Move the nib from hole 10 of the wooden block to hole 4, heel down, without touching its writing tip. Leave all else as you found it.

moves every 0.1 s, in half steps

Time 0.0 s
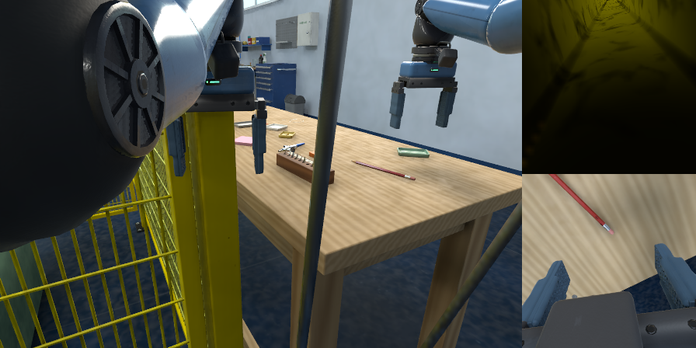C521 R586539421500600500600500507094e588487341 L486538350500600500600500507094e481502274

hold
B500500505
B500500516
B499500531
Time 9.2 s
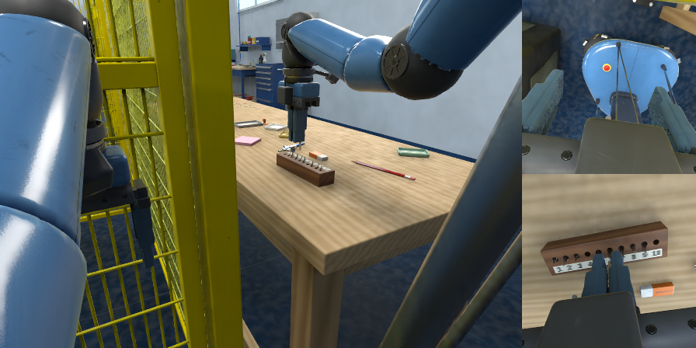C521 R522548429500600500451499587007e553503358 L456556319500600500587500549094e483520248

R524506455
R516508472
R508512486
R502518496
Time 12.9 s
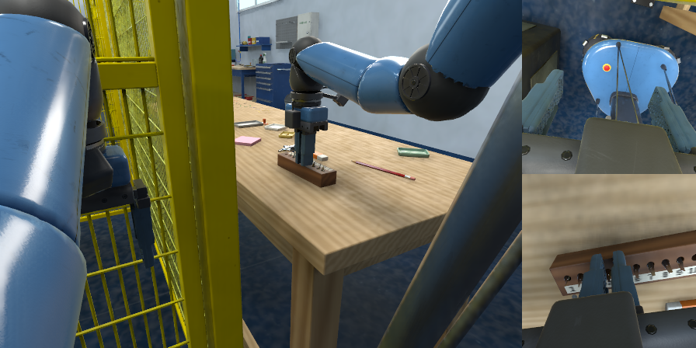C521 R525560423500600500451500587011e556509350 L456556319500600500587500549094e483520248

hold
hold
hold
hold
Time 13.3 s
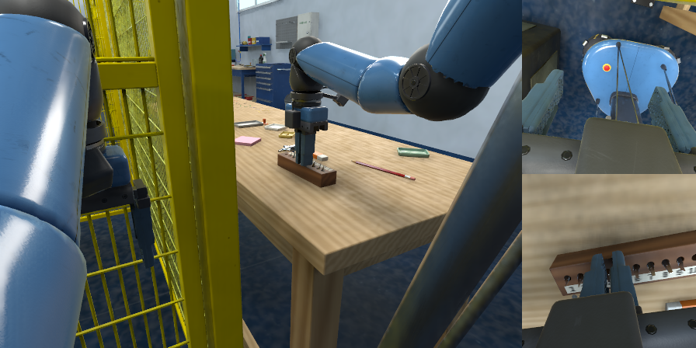C521 R525560423500600500451500587009e556509350 L456556319500600500587500549094e483520248

hold
hold
hold
R497494499
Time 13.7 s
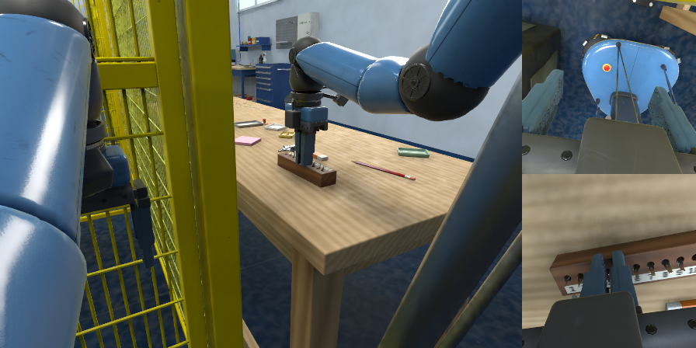C521 R525560423500600500451500587009e556509350 L456556319500600500587500549094e483520248

R496484498
R495470496
R493456497500500500531
R495442499
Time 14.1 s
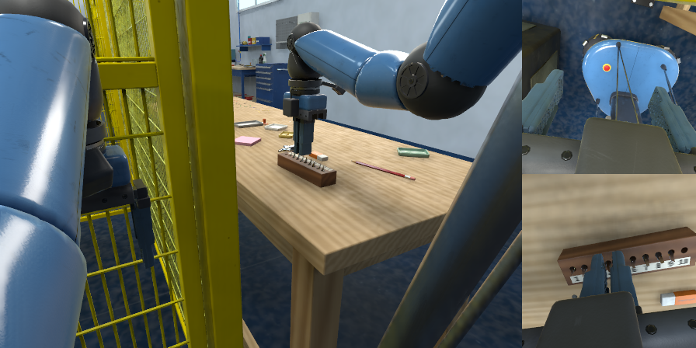C521 R523552423500600500451500587009e556508351 L456556319500600500587500549094e483520248

R498438497
R499452498
R500470500500500500500
R500484500
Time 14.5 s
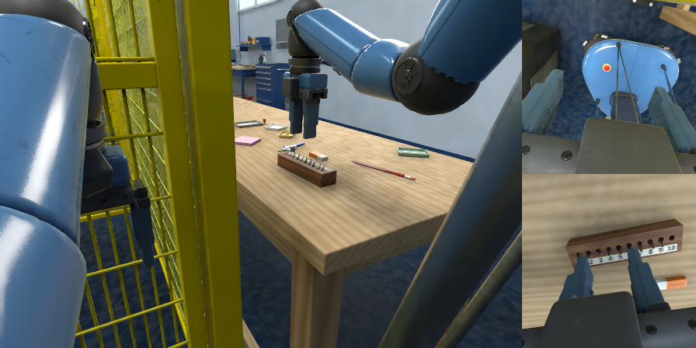C521 R523543423500600500451500587040e555507352 L456556319500600500587500549094e483520248

hold
hold
hold
hold
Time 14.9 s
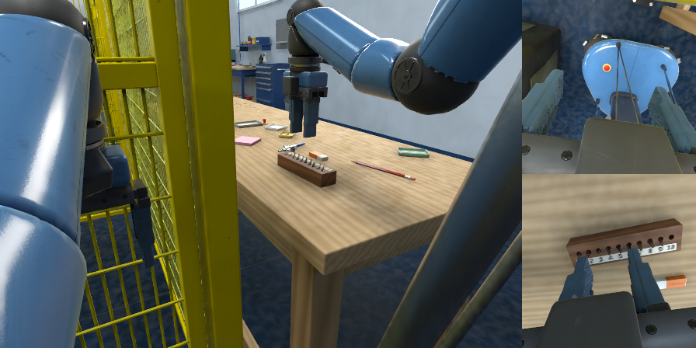C521 R523543423500600500451500587040e554507353 L456556319500600500587500549094e483520248

hold
hold
hold
hold
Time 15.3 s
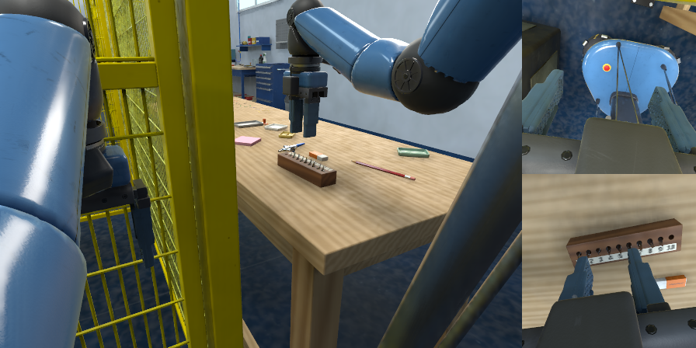C521 R523543423500600500451500587040e554507353 L456556319500600500587500549094e483520248

done
